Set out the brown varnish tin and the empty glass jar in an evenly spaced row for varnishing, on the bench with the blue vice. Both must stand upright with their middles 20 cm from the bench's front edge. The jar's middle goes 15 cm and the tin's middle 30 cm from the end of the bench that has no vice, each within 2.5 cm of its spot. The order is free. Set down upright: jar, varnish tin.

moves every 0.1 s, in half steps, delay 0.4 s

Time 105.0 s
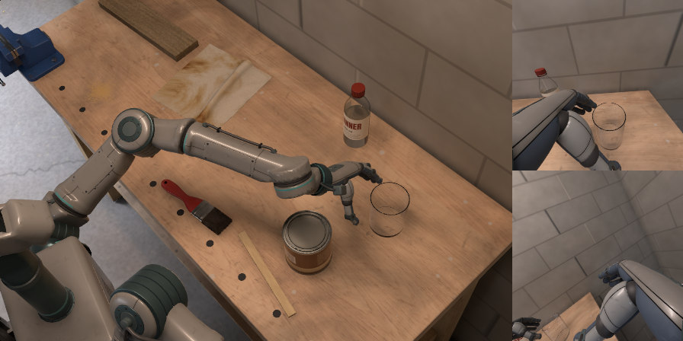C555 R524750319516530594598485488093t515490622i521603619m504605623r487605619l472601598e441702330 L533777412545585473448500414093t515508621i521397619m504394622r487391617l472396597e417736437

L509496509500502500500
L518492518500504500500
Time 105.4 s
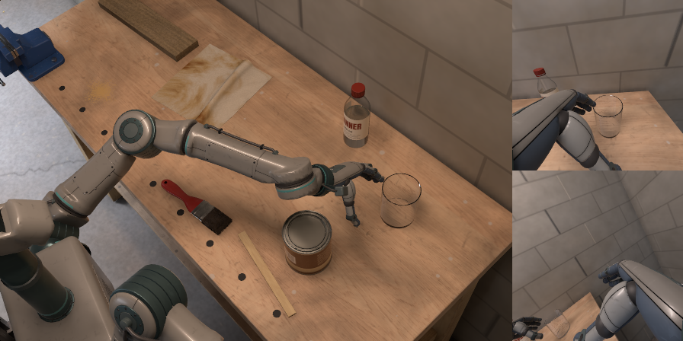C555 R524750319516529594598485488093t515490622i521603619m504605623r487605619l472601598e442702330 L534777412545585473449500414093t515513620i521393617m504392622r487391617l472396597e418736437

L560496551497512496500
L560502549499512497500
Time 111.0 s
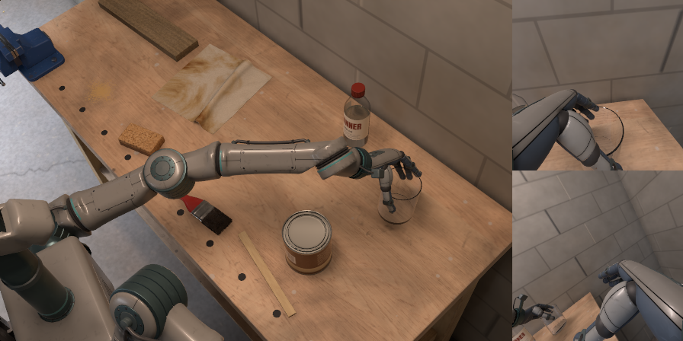C555 R524750319516529594598485488093t515490622i521603619m504605623r487605619l472601598e442702330 L555780420544583467440500420087t516511622i522405622m503413624r486415623l471396597e431750420

L444496410499524502500
L446504409499526502500
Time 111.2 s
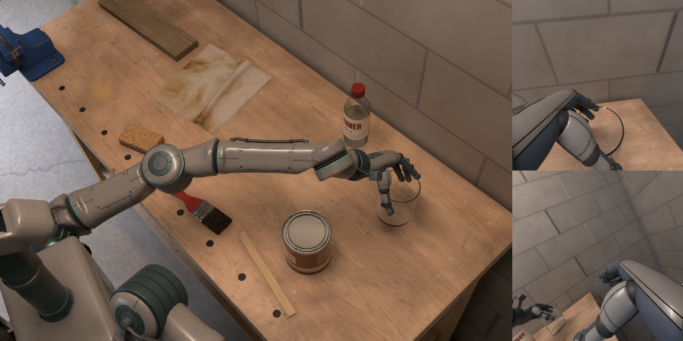C555 R524750319516530594598485488093t515490622i521603619m504605623r487605619l472601598e442702330 L553778416543583466438500421087t516511622i522405622m503413624r486415623l471396597e430748423

L446512409499526502500
L446518409499524502500e489502517
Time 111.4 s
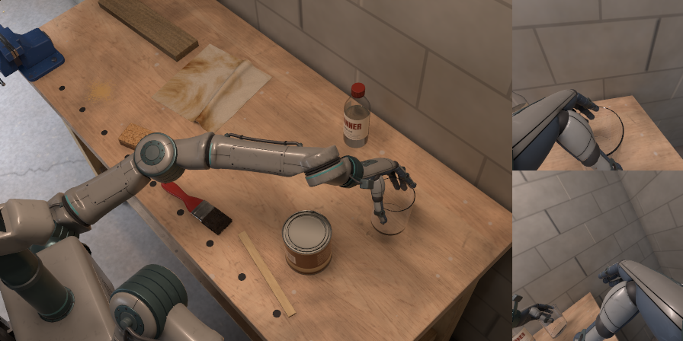C555 R524750319516529594598485489093t515490622i521603619m504605623r487605619l472601598e442702330 L548776409542583463434500425087t515511622i522405622m503413624r486415623l471396597e426744428

L451526414499522502500
L461534430499516502500
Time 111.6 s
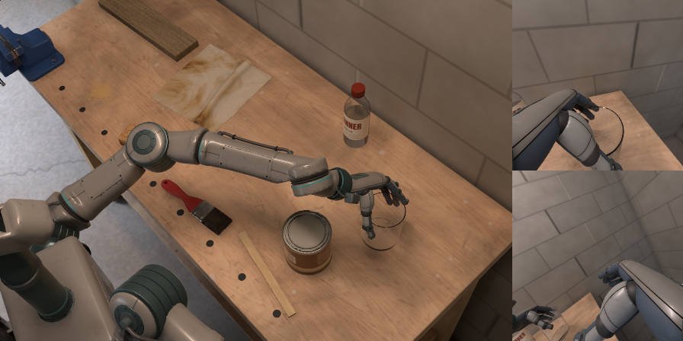C555 R524750319516529594598485489093t515490622i521603619m504605623r487605619l472601598e442702330 L542775399538583460428500431087t515511622i522405622m503413624r486415623l471396597e423741432

L472536448500510500500
L481536466
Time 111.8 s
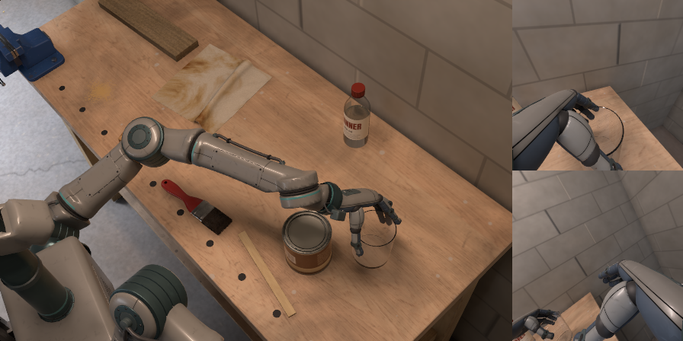C555 R524750319516529594598485489093t515490622i521603619m504605623r487605619l472601598e442702330 L535777389534583456421500438087t515511622i522405622m503413624r486415623l471396597e421740435

L487532480
L494524490
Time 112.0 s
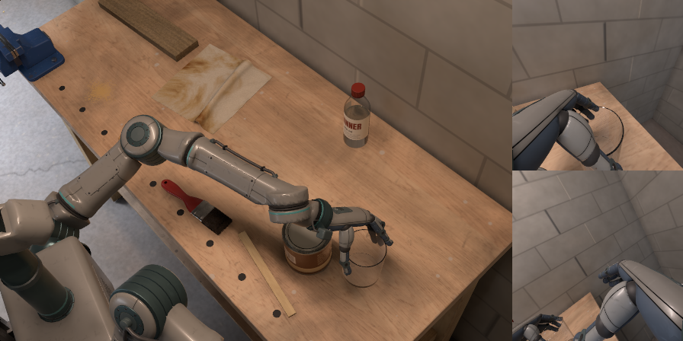C555 R524750319516529594598485489093t515490622i521603619m504605623r487605619l472601598e442702330 L530780379530583454417500445087t515511622i522405622m503413624r486415623l471396597e420741436

L497518496
L498512499
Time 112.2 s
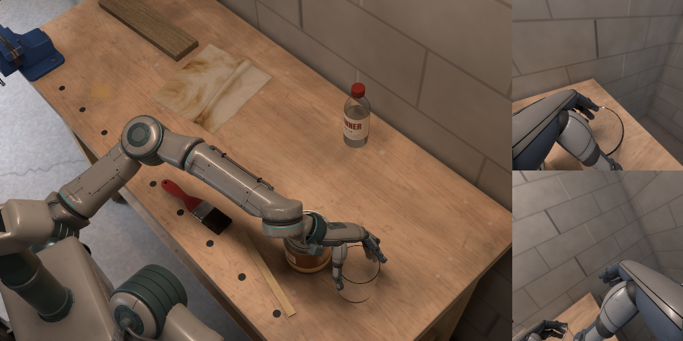C555 R524750319516529594598485489093t515490622i521603619m504605623r487605619l472601598e441702330 L526784373529583453414500448087t515511622i522405622m503413624r486415623l471396597e421741436

L500508500
L500508500
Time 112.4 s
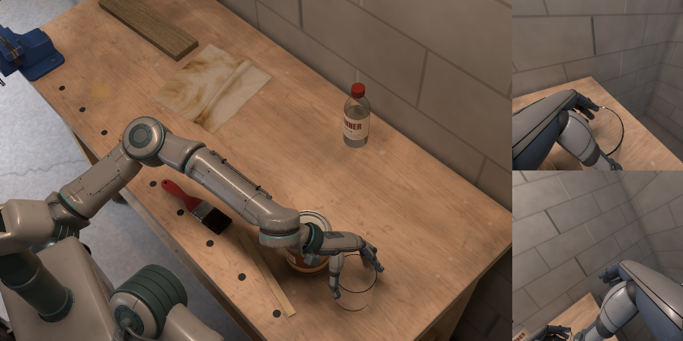C555 R524750319516529594598485488093t515490622i521603619m504605623r487605619l472601598e441702330 L525787371529583453414500448087t515511622i522405622m503413624r486415623l471396597e421742436

hold
hold
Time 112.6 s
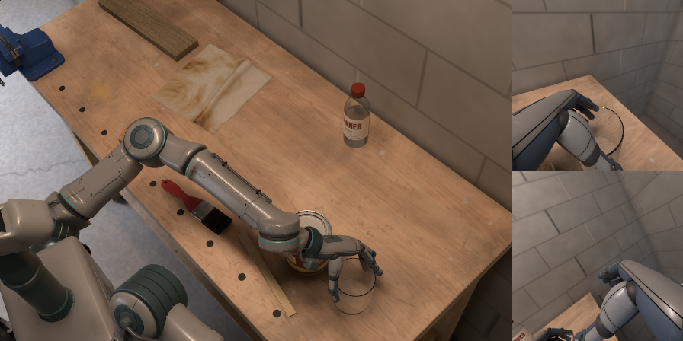C555 R524750319516529594598485488093t515490622i521603619m504605623r487605619l472601598e441702330 L525789370528583453414500449087t515511622i522405622m503413624r486415623l471396597e421743436

Lt499483503i500508501m500507499r501507500
Lt500494502i500503501m500502500r500502500
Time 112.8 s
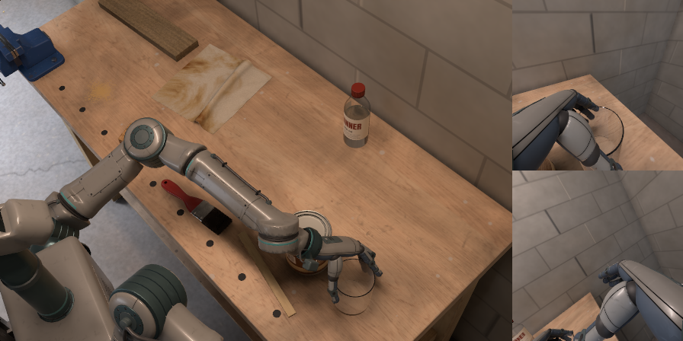C555 R524750319516529594598485488093t515490622i521603619m504605623r487605619l472601598e442702330 L524790370529583453414500449087t516511622i522405622m503413624r486415623l471396597e421743436

L502504501t500501500i500499500m500499500r500499500l500499499
L502500501t500503498i500496499m500497500r500497501l500497498
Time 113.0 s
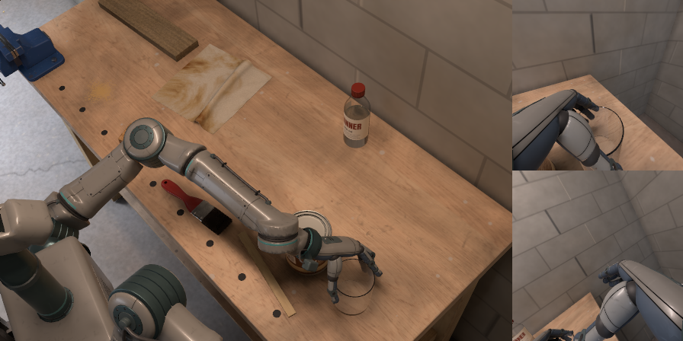C555 R524750319516529594598485488093t515490622i521603619m504605623r487605619l472601598e442702330 L524790370529583453414501449087t516511622i523406622m503413624r486415623l471396597e421743436

L498490504t499504497i500496499m500495500r500495500l500495496
L494474508t502508494i499489495m500479497r501484496l500494496
L489452513t498508494i499491496m501481497r501486496l500499499
L480438513t499501498m501487497r501486496l500504503
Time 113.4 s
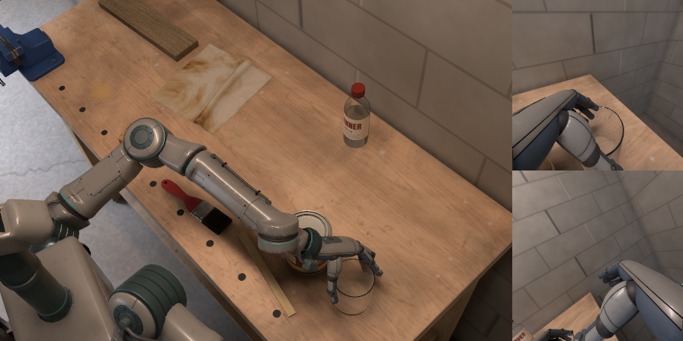C555 R524750319516529594598485488093t515490622i521603619m504605623r487605619l472601598e442702330 L524790370529583453414500449092t516514621i523403621m503412624r486414623l471395596e421743436

L470426512t500495503i499499499m501497499r501492498
L460420505t500492505r501494498
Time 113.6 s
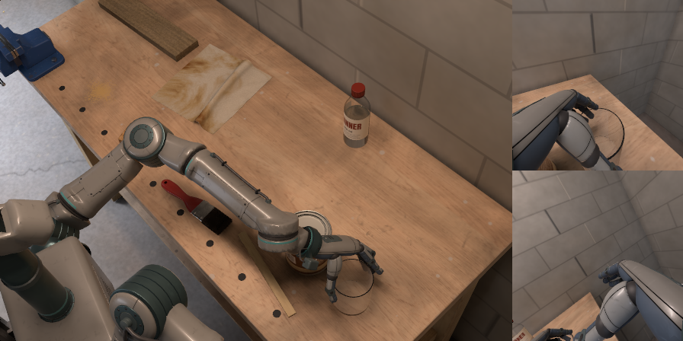C555 R524750319516529594598485488093t515490622i521603619m504605623r487605619l472601598e442702330 L524788371528583453414500448093t516516620i523401621m503408624r486411623l471392594e421743436

L453420500t502494503
L456430494t501497501
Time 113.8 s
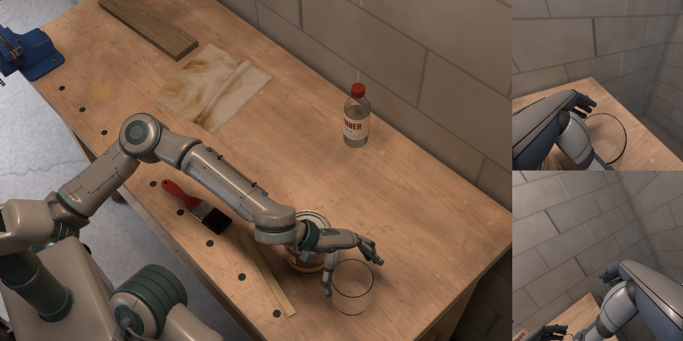C555 R524750319516529594598485489093t515490622i521603619m504605623r487605619l472601598e441702330 L523782372528583453414500449093t515521616i522394618m503393622r487399620l471391593e419741437

L467448495t500499500l500501500
L480466499
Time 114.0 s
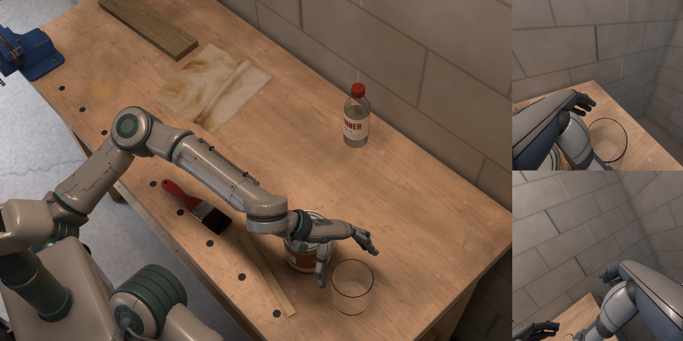C555 R524750319516529594598485489093t515490622i521603619m504605623r487605619l472601598e442702330 L519774374529583453414500448093t515518618i521393617m504392621r487394619l471394596e416737439

L493484501
L499496502497500501500
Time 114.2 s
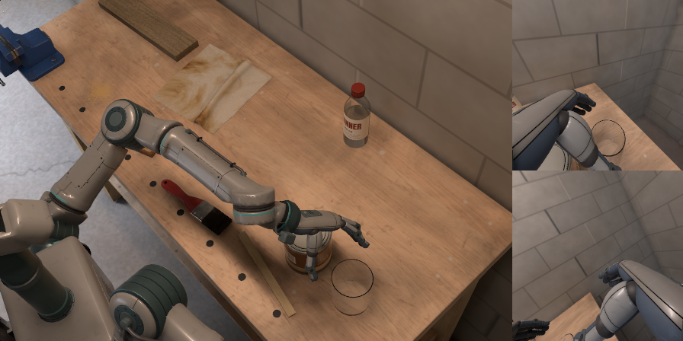C555 R524750319516529594598485489093t515490622i521603619m504605623r487605619l472601598e442702330 L513766373529583453414500449093t516514620i521393617m504392621r488392618l471395596e412732440

hold
L500500500500500500500
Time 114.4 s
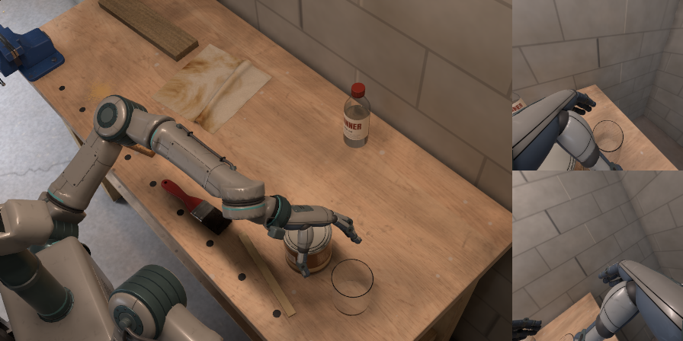C555 R524750319516529594598485489093t515490622i521603619m504605623r487605619l472601598e442702330 L510761373529583453414500449093t516513620i521393617m504392621r488392618l471396596e409729441

hold
hold
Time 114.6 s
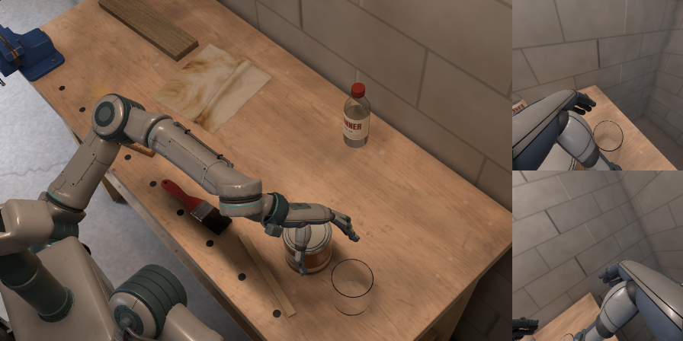C555 R524750319516529594598485488093t515490622i521603619m504605623r487605619l472601598e442702330 L510759373528583453414500449093t515513620i521393617m504392621r488392618l471396596e409728441

hold
hold
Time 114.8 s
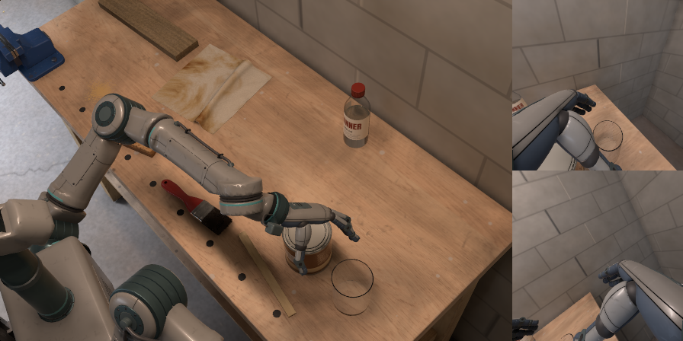C555 R524750319516529594598485488093t515490622i521603619m504605623r487605619l472601598e441702330 L510759373528583452414499449093t515513620i521393617m504392621r488392618l471396596e408728441

hold
hold
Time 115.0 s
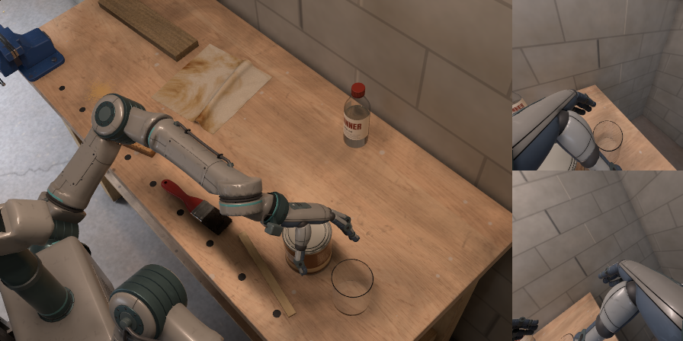C555 R524750319516529594598485488093t515490622i521603619m504605623r487605619l472601598e441702330 L510759373528583452414500449093t515513620i521393617m504392621r488392618l471396596e408728441

hold
hold
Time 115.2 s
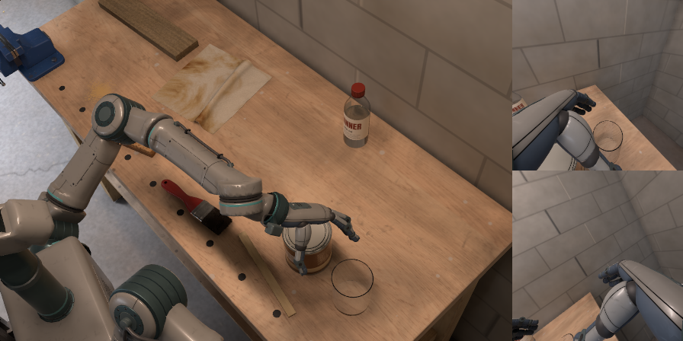C555 R524750319516529594598485488093t515490622i521603619m504605623r487605619l472601598e441702330 L510759373528583452414500449093t515513620i521393617m504392621r488392618l471396596e408728441

hold
hold
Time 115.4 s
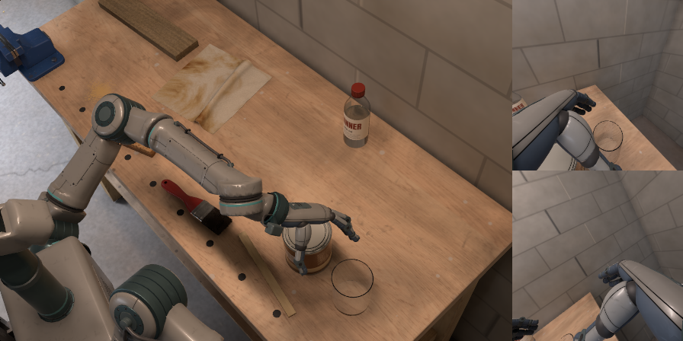C555 R524750319516529594598485488093t515490622i521603619m504605623r487605619l472601598e442702330 L510759373528583452414500449093t515513620i521393617m504392621r488392618l471396596e408728441

hold
hold
